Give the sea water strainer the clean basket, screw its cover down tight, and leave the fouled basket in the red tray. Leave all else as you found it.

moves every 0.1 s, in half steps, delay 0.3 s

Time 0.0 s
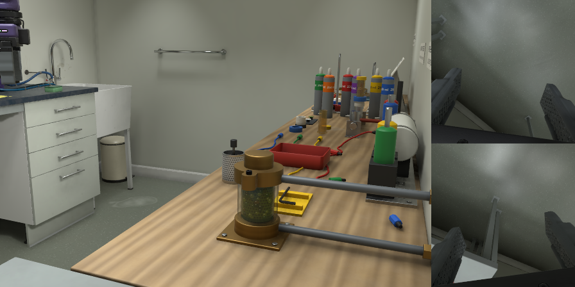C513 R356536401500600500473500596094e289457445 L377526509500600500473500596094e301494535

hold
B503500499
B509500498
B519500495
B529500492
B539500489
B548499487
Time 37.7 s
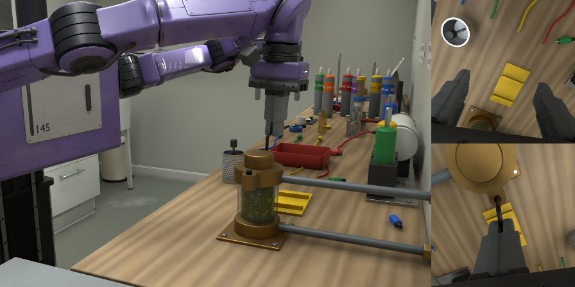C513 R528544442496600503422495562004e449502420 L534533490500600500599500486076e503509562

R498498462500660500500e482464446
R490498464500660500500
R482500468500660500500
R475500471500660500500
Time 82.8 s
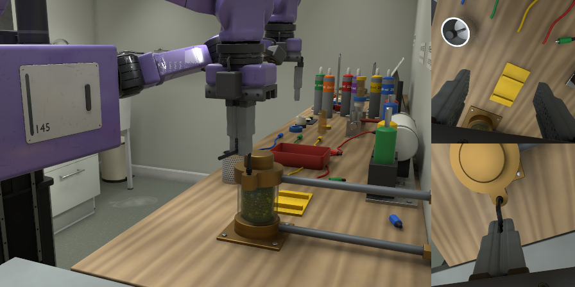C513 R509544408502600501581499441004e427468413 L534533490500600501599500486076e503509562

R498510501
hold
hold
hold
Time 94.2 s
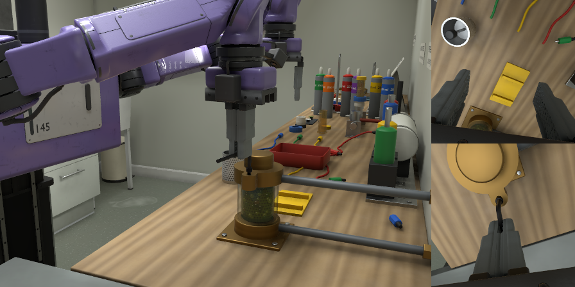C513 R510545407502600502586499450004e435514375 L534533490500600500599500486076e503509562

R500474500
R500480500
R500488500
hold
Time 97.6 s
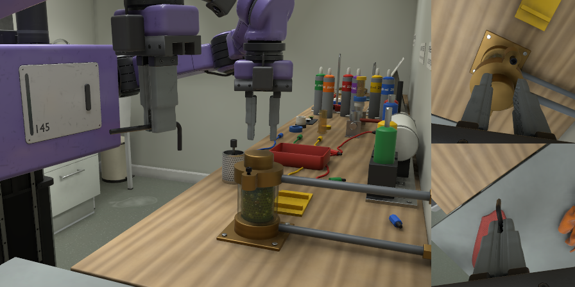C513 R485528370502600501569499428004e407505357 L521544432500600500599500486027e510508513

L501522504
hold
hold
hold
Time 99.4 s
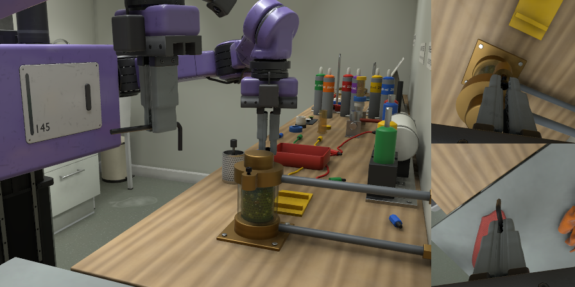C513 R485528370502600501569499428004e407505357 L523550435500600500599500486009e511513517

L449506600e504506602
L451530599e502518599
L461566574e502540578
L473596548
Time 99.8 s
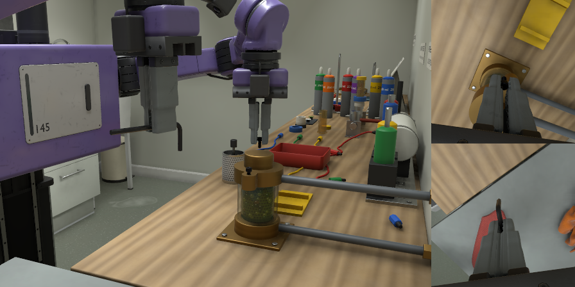C513 R485528369502600501569500428004e407505357 L519547443501600499599499486009e511511523

L484618527
Re500500500 L490624516e501570526
L494620511e499570517
L495610510
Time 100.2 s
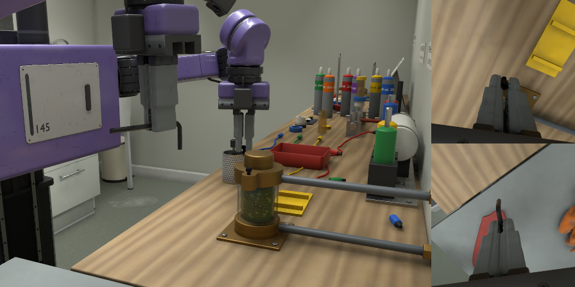C513 R485527370502600501569499428004e407505357 L514556454501600500599499486009e512515536

L497590505
L498568504
L498544501
L498524501500500500514
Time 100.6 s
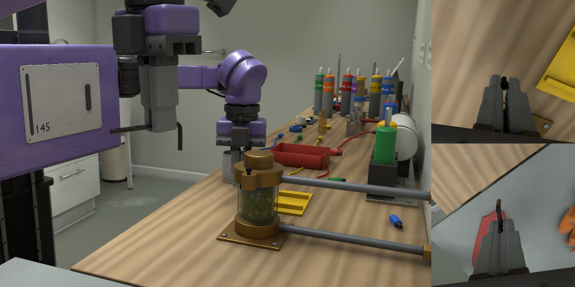C513 R485528370502600501569499428004e407505357 L513574456500600500599500486009e512525539

hold
hold
L500502500
hold
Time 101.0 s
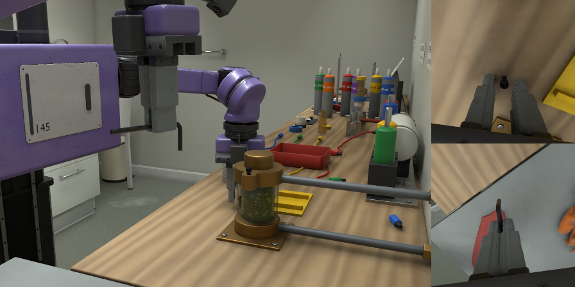C513 R485528370502600501569499428004e407505357 L512581456500600500599500486023e512529540

hold
L500490500
L500474500
L500444497e503474497
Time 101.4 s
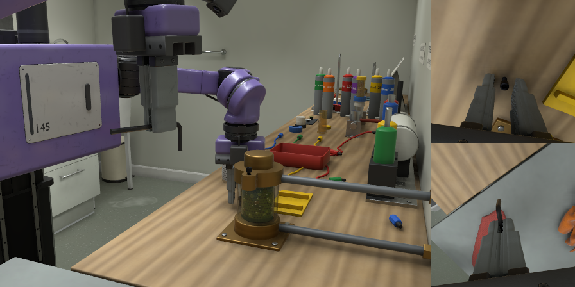C513 R485528370502600501569499428004e407505357 L512582456500600500599500486023e512529540

L501412492e505456490
L500378484e503438479
L500356476e502422469
L498350464e500418457
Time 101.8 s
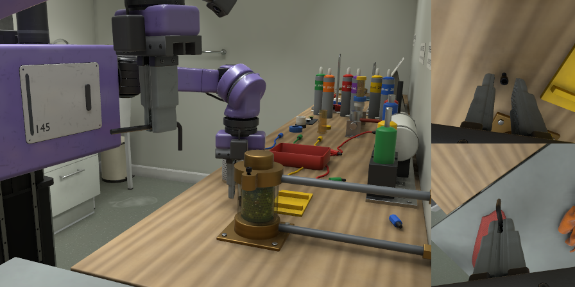C513 R485528370502600501569499428004e407505357 L512577456500600500599500486023e512528540

L501358449
L500388421
L502422390
L503452360e480468358
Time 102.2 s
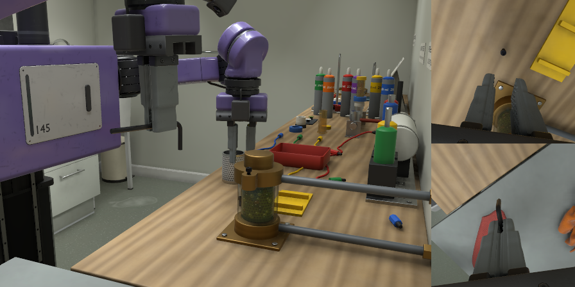C513 R485527370502600501569499428004e407505357 L513557452500600500599500486023e512518536

L504474343e468484342
L502494341e458502343
L502512353e450510355
L501532385e457520386
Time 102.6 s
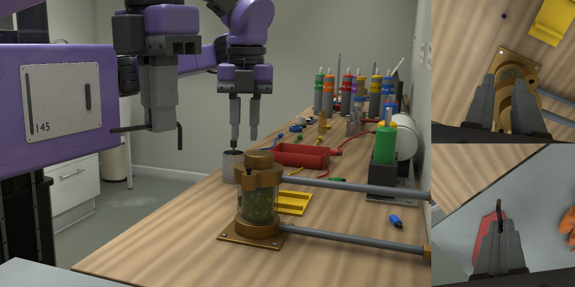C513 R485528370502600501569499428004e407505356 L513544437500600501599500486023e511508521

L500548421e470530423
L500552455
L502546477
L501532492
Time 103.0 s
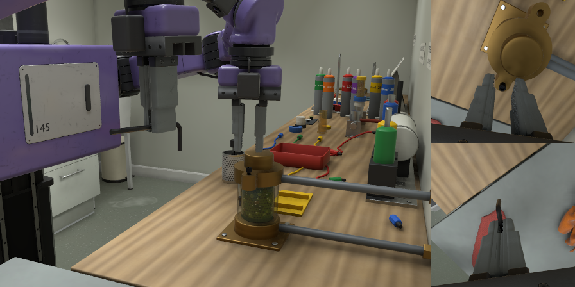C513 R485528369502600501569499428004e407505357 L513546415500600501599500486023e504508498

L500520497497500500477
hold
hold
hold
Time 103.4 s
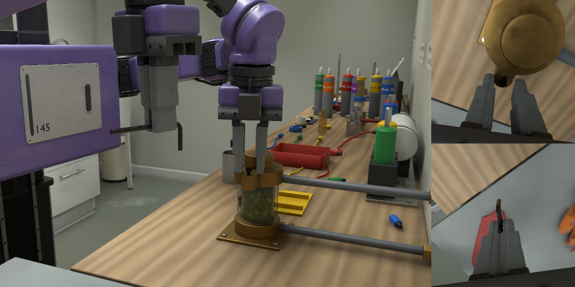C513 R485528370502600501569499428004e407505357 L513552411500600500599500486023e502512493

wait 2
L501498502
L501492502
L500478500
L498464501
L493454501
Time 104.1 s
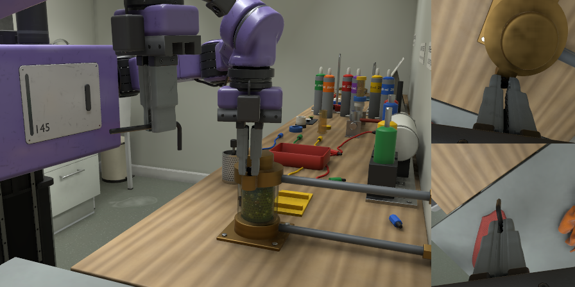C513 R485528370502600501569499428004e407505357 L513553411500600499599500486008e503512494

L480452504
L451456511e499472508
L421466516e504476517
L396486521e508484522
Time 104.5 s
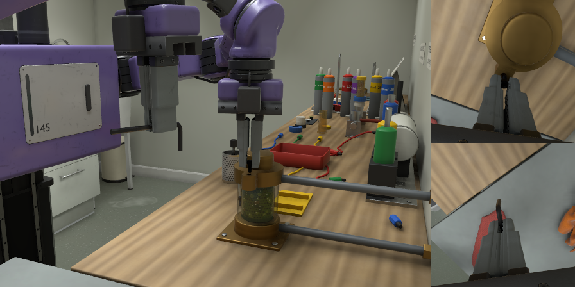C513 R485528370502600501569499428004e407505357 L513549411500600499599500486008e502510493

L388508523e510494521
L406542521
L431574515
L458600510e515552508
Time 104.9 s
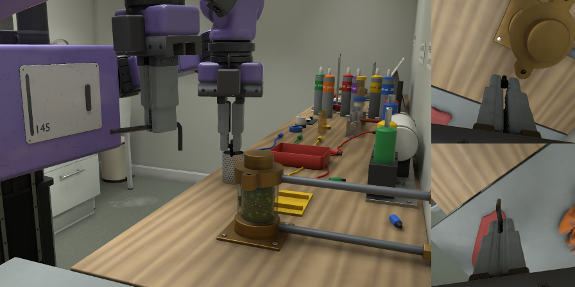C513 R485528370502600501569499428004e407505357 L504543413501600499599499486008e502506496

L476616505e514564504
L484622503e513574502
L489622502e510576502
L490614504e507570502
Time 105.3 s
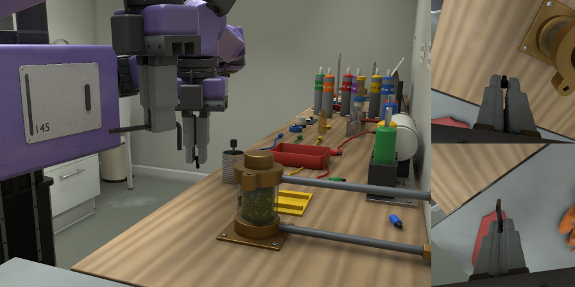C513 R485528370502600501569499428004e407505357 L492551416501600500599499486008e504509498

L493604504e504560505
L494582502e500550500
L497560500
L497536500
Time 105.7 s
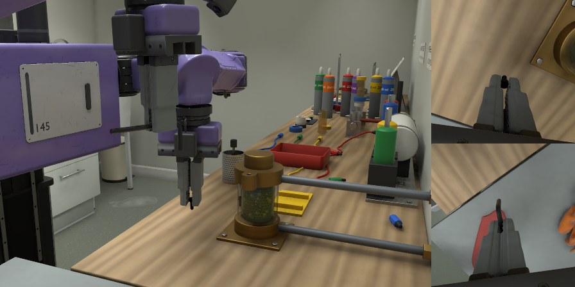C513 R485528370502600501569499428004e407504356 L490569416500600500599500486008e506520498

L498522501500500500514
hold
hold
hold
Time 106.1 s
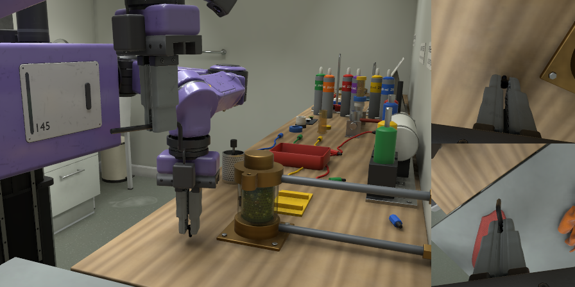C513 R485528370502600501569499428004e407504356 L489580416500600500599500486008e506526499

L500500500
hold
hold
hold
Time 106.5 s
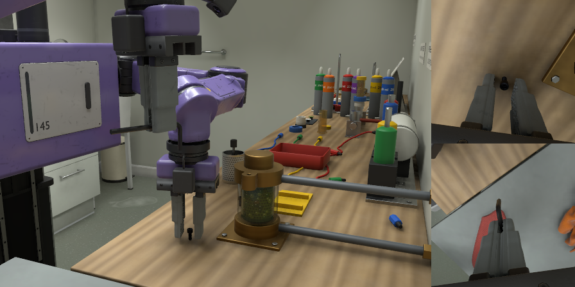C513 R485528370502600501569499428004e407504356 L489582416500600500599500486022e506527499

L500488500
L500474500500500500540
L503440500500500500540
L505408503500500500539e500444500
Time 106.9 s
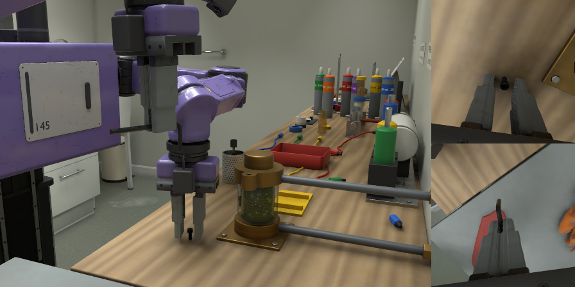C513 R485528370502600501569499428004e407504356 L489582416500600500599500486022e506527499

L512370505e500428506
L518346508e495414507
L530340513e494410511
L548354522e495420518
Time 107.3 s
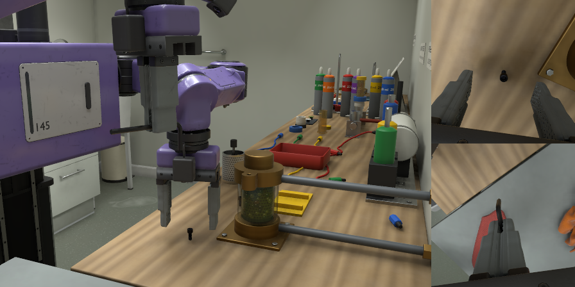C513 R485528370502600501569499428004e407504356 L489575416500600500599500486070e506522499

L581388533e502446533
L613426545e510472542
L630460551e515494545
L627484551e517510544
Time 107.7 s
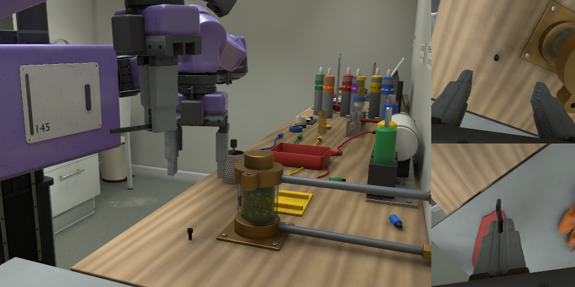C513 R485528370502600501569499428004e407505357 L493553418500600500599500486070e506510500

L598496539
L566504527
hold
hold
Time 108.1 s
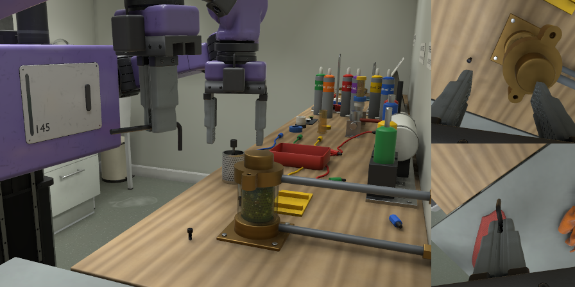C513 R485528370502600501569499428004e407505357 L511543424500600499599500486070e507507506

L505502503
hold
L501500502
hold
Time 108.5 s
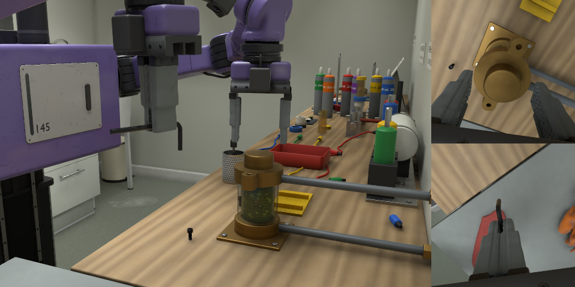C513 R485528370502600501569499428004e407505357 L519544428500600500599500486070e508508509

L500500500500500500497
L499506496
L498514491
L498528489
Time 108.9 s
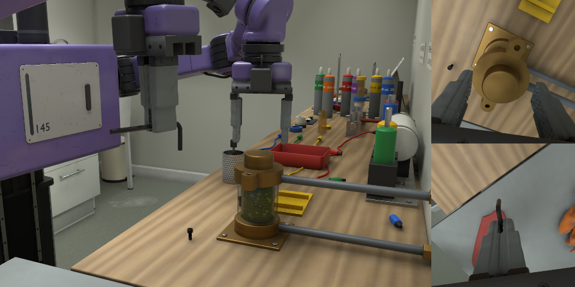C513 R485528370502600501569499428004e407505357 L519544428500600500599500486070e509508509

L498538489
L498542491
L499540496
L499530498
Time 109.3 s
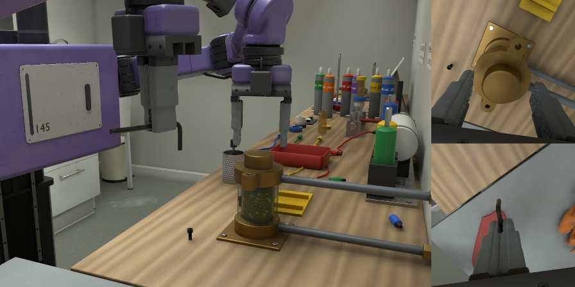C513 R485528370502600501569499428004e407505357 L519545427500600500599500486067e508509508

L500518500
hold
hold
hold
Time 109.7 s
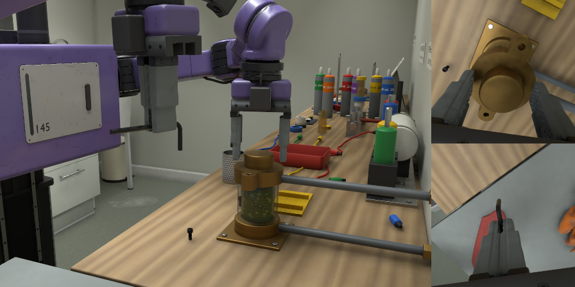C513 R485528370502600501569499428004e407505357 L519551426500600500599500486067e509512508

L500500500500500500460
L500500500502500499460
L500500500502500499460
L500500500502500499490
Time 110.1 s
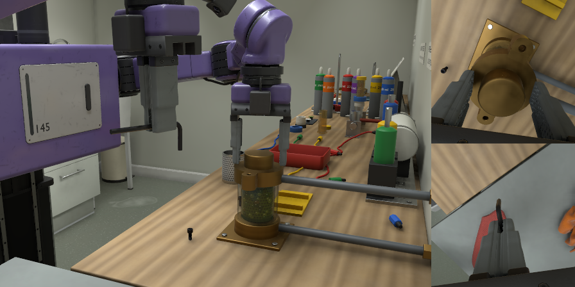C513 R485528370502600501569499428004e407505357 L519553426500600500599500486067e509513508

L500500500500500500490
L500500500500500500490e500506497
Le500506497
hold
hold
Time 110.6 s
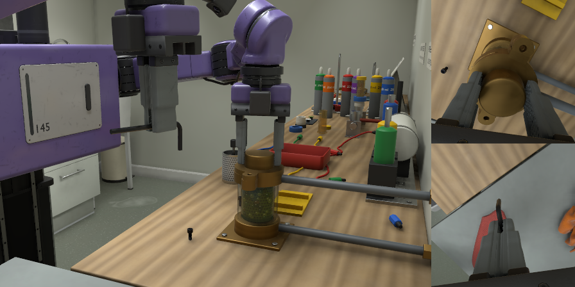C513 R485528370502600501569499428004e407505357 L519553426500600500599500486050e509513508

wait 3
L500494500
L500488500
L500474500
L497458503
L488448511
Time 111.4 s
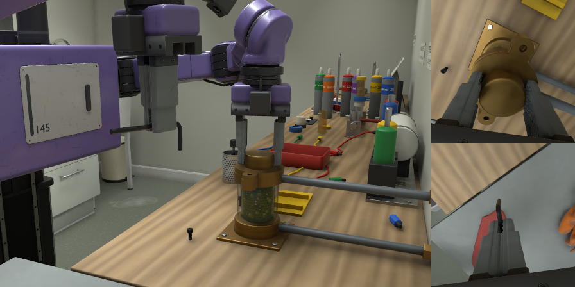C513 R485528370502600501569499428004e407505357 L519553426500600500599500486050e509513508

L476444524e500468521
L456452544e507476544
L438464562
L419482581
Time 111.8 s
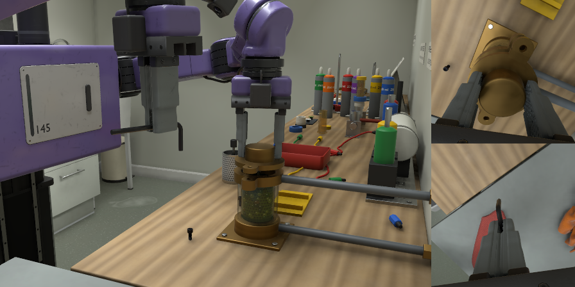C513 R485528369502600501569500428004e407505357 L519548426500600500599500486050e508510508

L410496592
L410518592e510502587
L419542584
L436574566
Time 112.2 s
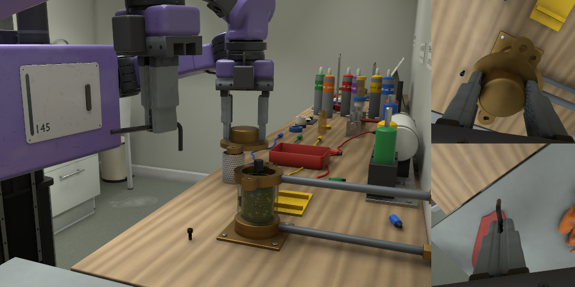C513 R485528369502600501569500428004e407505357 L511543433500600500599500486050e510507516

L453600549
L468618533e509570529
L479624521e508578522
L486618512e506576513
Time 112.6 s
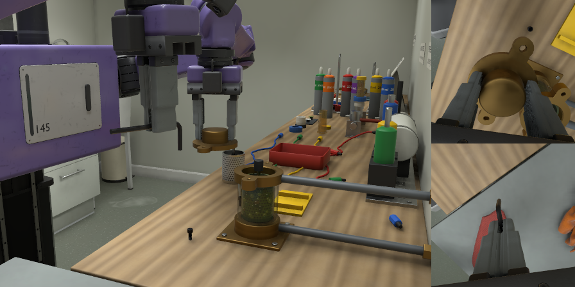C513 R485528370502600501569499428004e407505357 L499548446501600500599499486050e511508528

L491604508e504562510
L495578504e500546506
L497554503e500536506
L498528501
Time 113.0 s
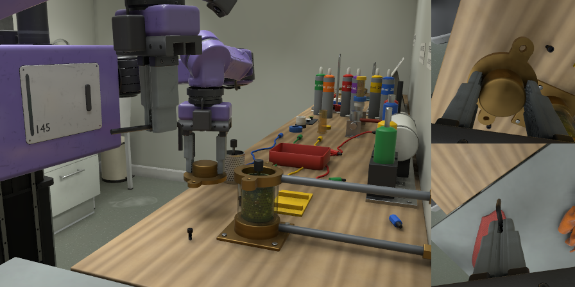C513 R485528370502600501569499428004e407505357 L495566450500600500599500486050e513519532

hold
hold
hold
hold
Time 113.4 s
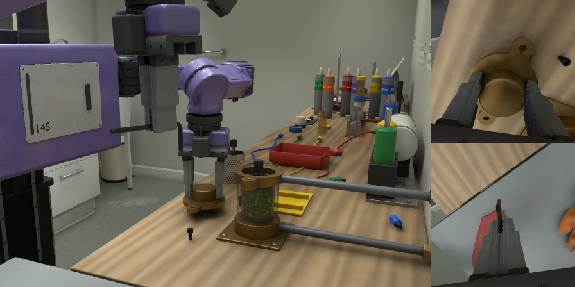C513 R485528370502600501569499428004e407505357 L494577451500600500599500486050e513525533

L500500500
L500504500
L500508500
L498512501
L498512501
L498512501499500498518
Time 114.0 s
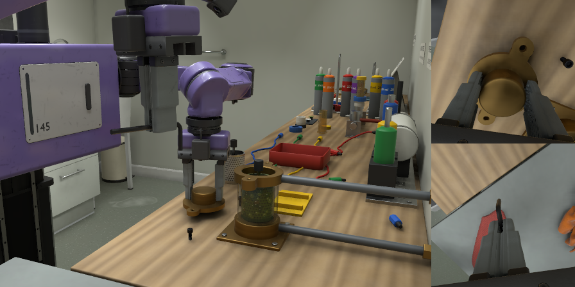C513 R485528370502600501569499428004e407505356 L494578451500600500599500486050e513526533

L500508500
hold
hold
hold
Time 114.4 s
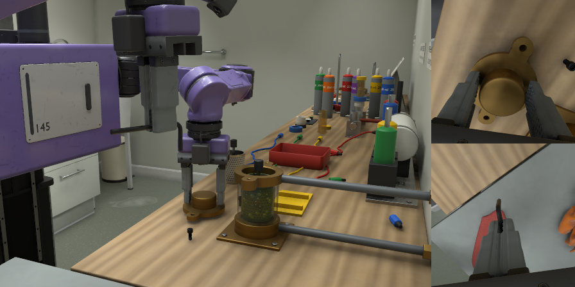C513 R485528370502600501569499428004e407505356 L494580451500600500599500486068e513527533

hold
hold
L498490501
L500476500500500500482
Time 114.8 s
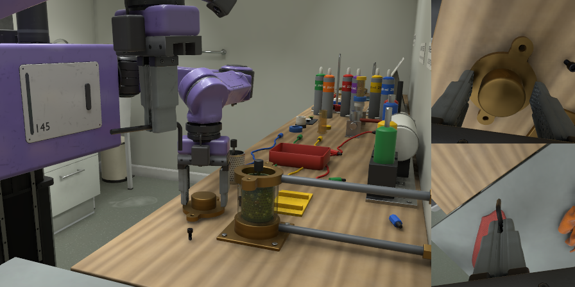C513 R485528370502600501569499428004e407505356 L494580451501600499599499486068e512528533

L503446497
Re501500502 L509416492e501452489
L517380483e500432484
L526358475e496420474
L538354462e493418461
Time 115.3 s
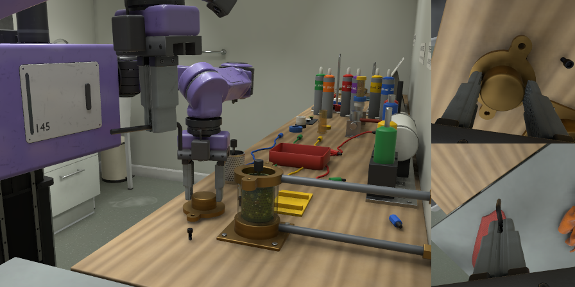C513 R485528370502600501569499428004e407505356 L495577451500600500599499486050e513526533

L552366450e489424448
L568396435e489446435
L582426423e488468423
L586456419500500500500e487486415
